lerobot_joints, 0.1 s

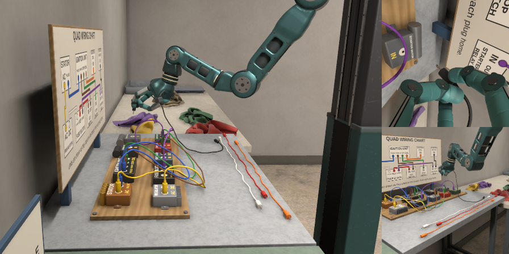R joints 26 27 89 8 -101 4, 617 -228 1048, 76 -28 -58, 48 -36 80, 11, tips 0 15 131, 11 7 152, -11 6 151. Torso joints 811. Base. Camera 551 1150 1310, -10 -97 -24, -100 9 3
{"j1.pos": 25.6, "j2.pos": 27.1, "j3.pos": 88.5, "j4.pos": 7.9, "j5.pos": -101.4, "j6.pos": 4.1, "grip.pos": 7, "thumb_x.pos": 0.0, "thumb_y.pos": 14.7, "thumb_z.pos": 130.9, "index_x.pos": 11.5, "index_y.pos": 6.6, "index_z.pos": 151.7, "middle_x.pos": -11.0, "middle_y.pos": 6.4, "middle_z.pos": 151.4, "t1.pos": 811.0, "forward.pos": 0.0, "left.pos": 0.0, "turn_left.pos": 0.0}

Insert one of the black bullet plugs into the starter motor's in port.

{"j1.pos": 26.0, "j2.pos": 32.0, "j3.pos": 73.9, "j4.pos": 1.1, "j5.pos": -95.7, "j6.pos": -0.2, "grip.pos": 0, "thumb_x.pos": 0.0, "thumb_y.pos": 14.6, "thumb_z.pos": 130.4, "index_x.pos": -6.1, "index_y.pos": -2.9, "index_z.pos": 140.3, "middle_x.pos": 5.5, "middle_y.pos": -2.6, "middle_z.pos": 141.1, "t1.pos": 810.9, "forward.pos": 0.0, "left.pos": 0.0, "turn_left.pos": 0.0}
